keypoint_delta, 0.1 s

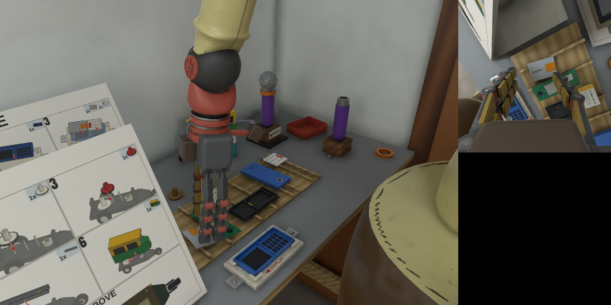R -59 422 504, -11 99 -8, -36 3 93, 68. Camera 492, -2 49 87, 100 3 0

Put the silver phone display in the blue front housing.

R488506515510499497478499481
